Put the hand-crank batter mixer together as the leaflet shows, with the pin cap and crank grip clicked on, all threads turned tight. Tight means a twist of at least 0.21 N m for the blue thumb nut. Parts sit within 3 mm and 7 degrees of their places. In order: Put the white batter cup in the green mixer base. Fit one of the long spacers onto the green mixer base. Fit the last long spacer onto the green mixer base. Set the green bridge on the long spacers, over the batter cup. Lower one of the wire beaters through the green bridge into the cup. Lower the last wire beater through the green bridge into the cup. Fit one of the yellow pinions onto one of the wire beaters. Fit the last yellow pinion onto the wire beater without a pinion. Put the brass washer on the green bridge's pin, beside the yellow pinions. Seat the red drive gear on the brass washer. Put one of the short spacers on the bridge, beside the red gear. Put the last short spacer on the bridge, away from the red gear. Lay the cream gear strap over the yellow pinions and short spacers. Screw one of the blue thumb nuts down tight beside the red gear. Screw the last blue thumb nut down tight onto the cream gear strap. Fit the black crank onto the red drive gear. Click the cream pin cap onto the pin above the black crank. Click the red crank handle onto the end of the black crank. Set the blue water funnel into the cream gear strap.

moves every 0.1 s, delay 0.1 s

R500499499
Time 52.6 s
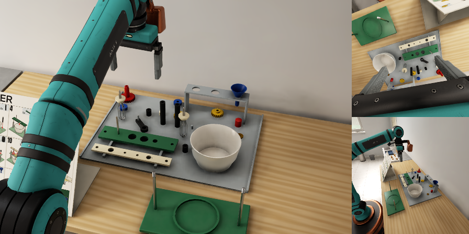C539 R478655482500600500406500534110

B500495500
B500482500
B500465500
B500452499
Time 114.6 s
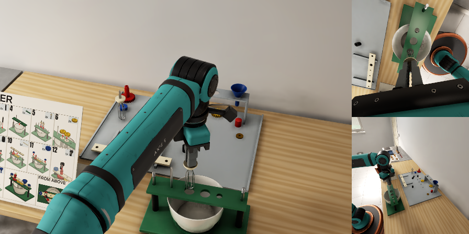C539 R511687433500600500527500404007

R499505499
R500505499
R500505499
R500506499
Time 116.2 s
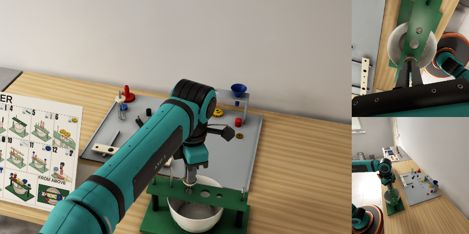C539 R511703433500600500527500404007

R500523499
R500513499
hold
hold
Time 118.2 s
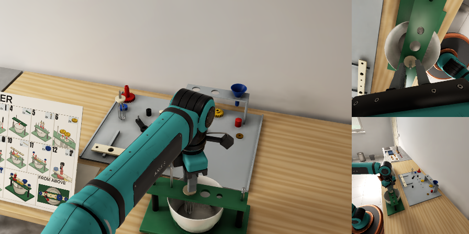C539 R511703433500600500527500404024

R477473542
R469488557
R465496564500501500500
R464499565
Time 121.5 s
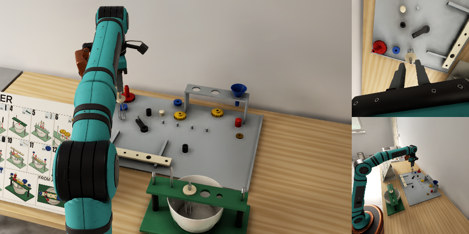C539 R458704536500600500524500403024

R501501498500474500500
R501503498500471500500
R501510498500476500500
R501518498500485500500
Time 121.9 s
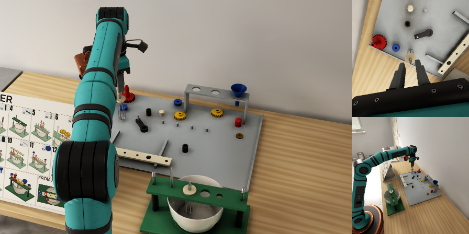C539 R458705536500600500546500411024

R501522498
R501520499
R501513499
R501506499500500501476
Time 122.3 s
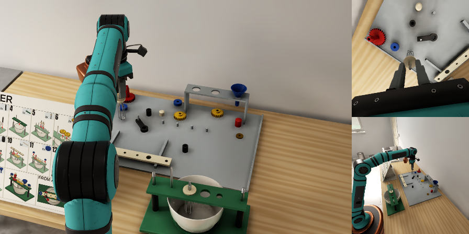C539 R458712535500600500557500418024

hold
hold
hold
hold
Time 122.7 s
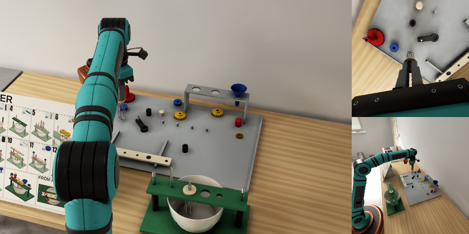C539 R458713536500600500557500418007

hold
R500490498
R501481497
R504467492
R509460484500501500500
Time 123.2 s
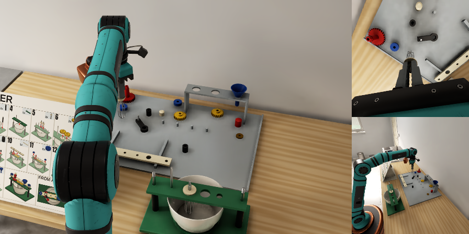C539 R458710535500600500557500418007

R519462469500503500500
R528469454500505500500
R535476443500506500500
R538479438500506500500
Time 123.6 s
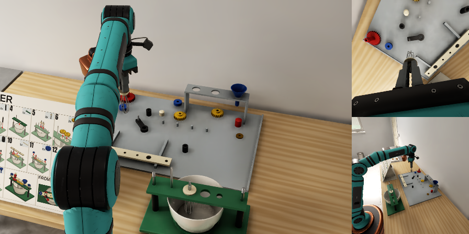C539 R466698523499600500553500415007

R538481437500505500500
R538482437500505499500
R538481437500505499500
R538481437500506499500
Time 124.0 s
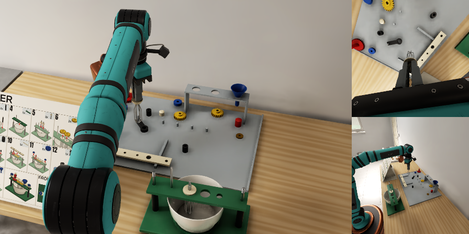C539 R478693503500600500548501413007

R538481437499506500500
R538481437499506500500
R538481437499506500500
R538481438500506500500
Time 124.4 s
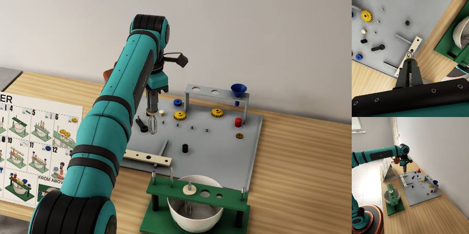C539 R490687483499600500543500409007

R537481438500506500500
R537481438500505500500
R537481438499505499500
R538481438499505499500
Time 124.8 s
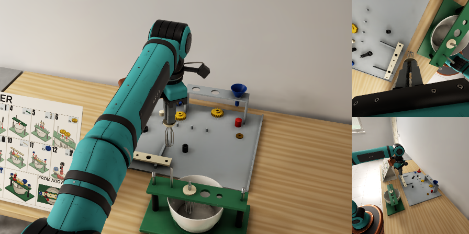C539 R500682465499600500538501407007

R538481438499506499500
R538481437500506500500
R537482437500506500500
R536488439500506500500
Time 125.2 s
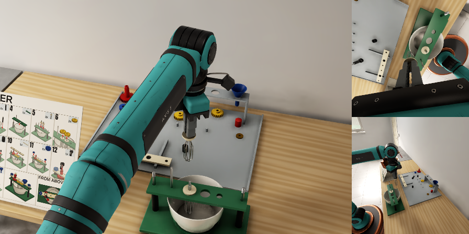C539 R512676445499600500532501405007

R528506453499505499500
R518525469
R509534485
R503531494
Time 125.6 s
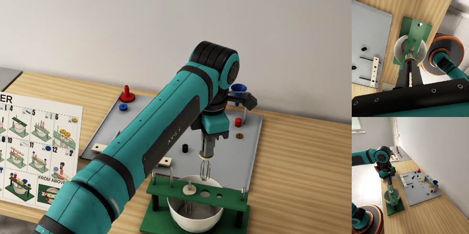C539 R521679431499600500527500404007

R501518498
hold
hold
hold
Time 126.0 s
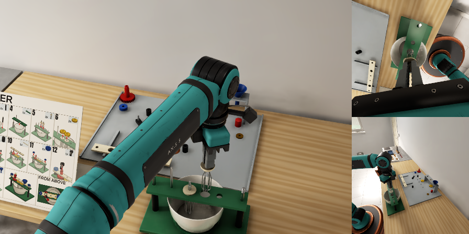C539 R522685430500600500527500404007

hold
hold
R499500499
R498500500
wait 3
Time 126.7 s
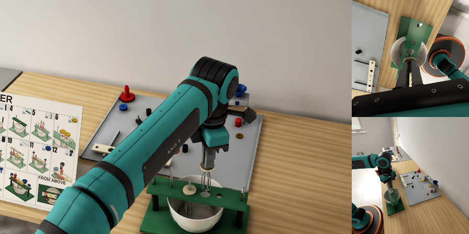C539 R521685430500600500527500404007

hold
R499500499
R499502499501502500500
R499504499
R500505499
R500506499500501500500
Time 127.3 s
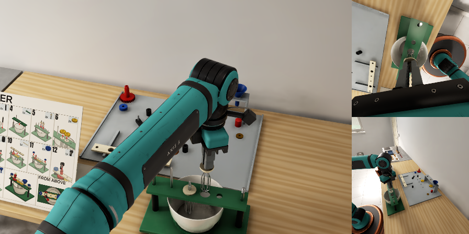C539 R521687430499600500525501403007

R500506499
R499506499
R499505499
R499505499
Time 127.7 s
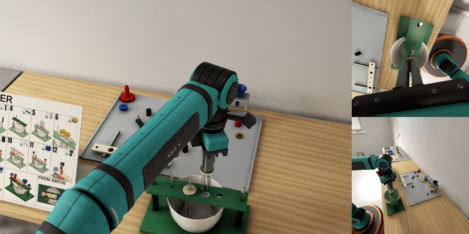C539 R521689430499600500525500403007

R499505499
R500505499
hold
hold
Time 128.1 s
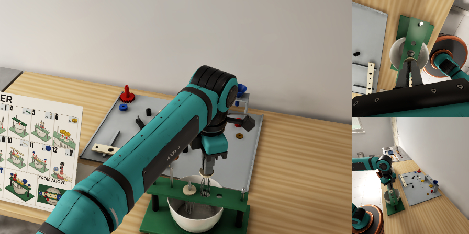C539 R521691430499600500525500403007

R499499499
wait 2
R499505499
R500513499
R500523499
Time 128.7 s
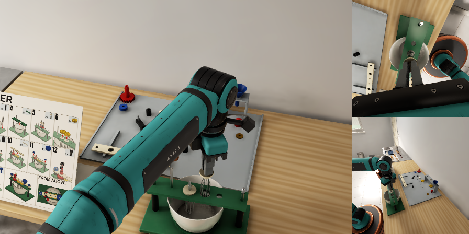C539 R521692430499600500525500403007

R500529499
R499533499
R499533499
R499529499
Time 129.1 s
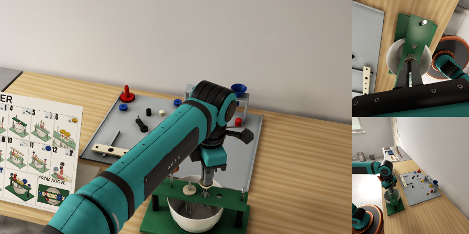C539 R521703430499600500525500403007

R499522499
R499514499
hold
hold
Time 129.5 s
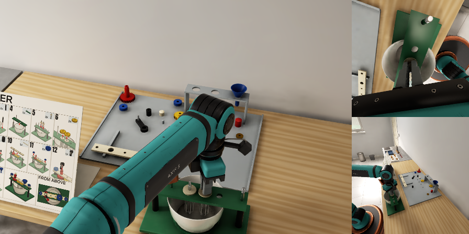C539 R521709430499600500525500403007

hold
hold
R500499499500500500517
hold
hold
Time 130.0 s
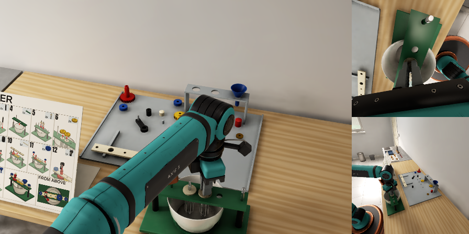C539 R521709430499600500525500403016

hold
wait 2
R499491499
R499481499
R499466501
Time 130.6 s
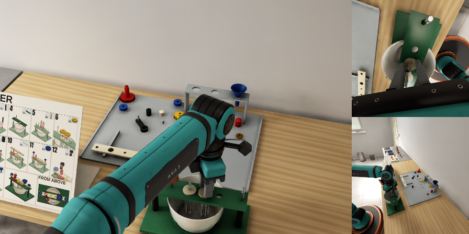C539 R521707430499600500525500403024

R499458506
R496466525501498499500
R493483544501495498532
R490502561502493497500
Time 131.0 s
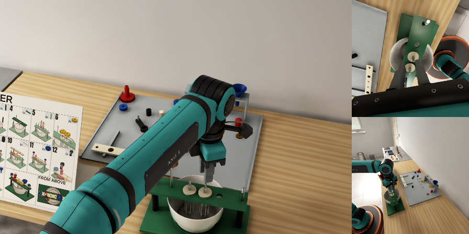C539 R520696436500600501527501404029

R488512568502493496500
R487516569502493496500
R487517569502493496500
R488518569502493497500
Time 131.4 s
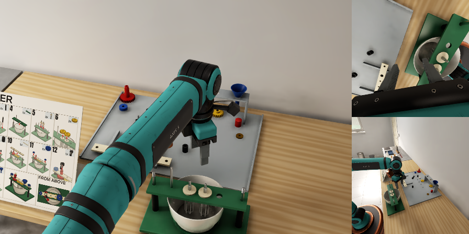C539 R517701458505600502534500406056

R488518569503493497500
R488518569503493497500
R488517568503493496500
R488518569502493496500
